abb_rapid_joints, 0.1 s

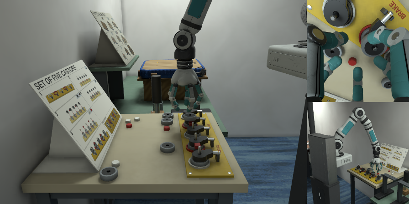R joints 28 33 124 0 23 -92, 430 -200 86, 0 0 -100, 43 90 0, 57, tips 0 -37 146, 35 -11 147, 21 29 146, -22 30 146, -35 -11 146. Torso joints 751. Base. Camera 662 682 399, -12 -94 -31, -99 13 -4
MoveAbsJ [28.4,32.9,123.7,-0.4,23.4,-92.4], vmax, fine, tool0;
g_MoveTo 57.5;
Set_thumb [0.0,-37.0,146.1];
Set_index [35.3,-11.5,146.5];
Set_middle [21.3,29.4,146.1];
Set_ring [-21.7,29.8,145.9];
Set_little [-34.8,-11.2,146.0];
Set_torso [751.5];
Set_base [0.0,0.0,0.0];

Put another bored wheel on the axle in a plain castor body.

MoveAbsJ [31.7,36.2,116.8,-0.5,27.0,-99.4], vmax, fine, tool0;
g_MoveTo 59.6;
Set_thumb [0.0,-37.3,146.1];
Set_index [36.7,-12.0,146.5];
Set_middle [21.5,30.0,146.0];
Set_ring [-22.3,31.2,146.9];
Set_little [-36.5,-11.4,146.0];
